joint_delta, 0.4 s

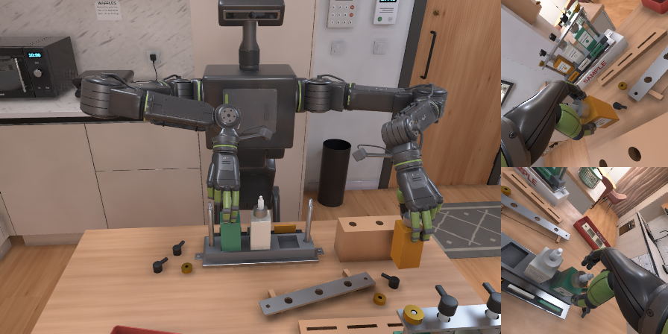R joints 108 29 -103 128 -118 86 -82, 413 -62 150, 1 -8 -100, 100 4 1, 64, tips 15 7 125, 24 86 125, 6 86 126, -10 41 60, -22 40 54. L joints 97 71 -95 112 58 -70 46, 508 357 149, 2 18 -98, -100 -2 -3, 44, tips 15 -16 124, 24 -75 125, 6 -75 125, -10 -42 57, -22 -41 51. Torso joints 466. Base. Camera 1160 -41 664, -88 4 -47, 4 100 0

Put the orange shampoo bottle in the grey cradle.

R520640508520517424340499t500501500i500500500m500500500r500499504l500499504 L543376484577459379663485t501478496i499511498m500511497r499499499l500499499 T498 B500500500
